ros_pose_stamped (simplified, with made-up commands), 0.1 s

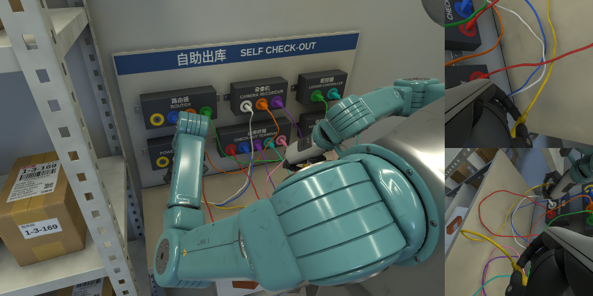R 397 -6 177, 23 -44 -87, 63 75 -21, 1, tips 18 36 106, 18 58 108, 7 45 63. L 561 320 123, 12 66 -74, -64 62 45, 1, tips 18 -35 106, 18 -57 108, 7 -45 63. Base. Camera -62 400 625, 78 -30 -54, -38 -93 -2
right_pose: {position: {x: 0.3968, y: -0.0063, z: 0.1772}, orientation: {x: 0.307, y: 0.916, z: -0.179, w: 0.186}}
right_gripper: {position: 0.0008}
right_thumb: {thumb_x: 0.0177, thumb_y: 0.0357, thumb_z: 0.1060}
right_index: {index_x: 0.0183, index_y: 0.0579, index_z: 0.1077}
right_middle: {middle_x: 0.0066, middle_y: 0.0450, middle_z: 0.0626}
left_pose: {position: {x: 0.5606, y: 0.3199, z: 0.1232}, orientation: {x: -0.301, y: 0.883, z: 0.314, w: 0.174}}
left_gripper: {position: 0.0010}
left_thumb: {thumb_x: 0.0176, thumb_y: -0.0349, thumb_z: 0.1063}
left_index: {index_x: 0.0184, index_y: -0.0571, index_z: 0.1078}
left_middle: {middle_x: 0.0066, middle_y: -0.0447, middle_z: 0.0628}
base: {forward: 0.0000, left: 0.0000, turn_left: 0.000}

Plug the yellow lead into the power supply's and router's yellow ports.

right_pose: {position: {x: 0.4059, y: 0.0231, z: 0.1901}, orientation: {x: 0.253, y: 0.932, z: -0.174, w: 0.191}}
right_gripper: {position: 0.0005}
right_thumb: {thumb_x: 0.0179, thumb_y: 0.0396, thumb_z: 0.1041}
right_index: {index_x: 0.0189, index_y: 0.0540, index_z: 0.1057}
right_middle: {middle_x: 0.0066, middle_y: 0.0448, middle_z: 0.0632}
left_pose: {position: {x: 0.5674, y: 0.3190, z: 0.1236}, orientation: {x: -0.235, y: 0.899, z: 0.318, w: 0.190}}
left_gripper: {position: 0.0000}
left_thumb: {thumb_x: 0.0181, thumb_y: -0.0389, thumb_z: 0.1051}
left_index: {index_x: 0.0194, index_y: -0.0531, index_z: 0.1058}
left_middle: {middle_x: 0.0066, middle_y: -0.0447, middle_z: 0.0627}
base: {forward: 0.0001, left: 0.0000, turn_left: 0.000}
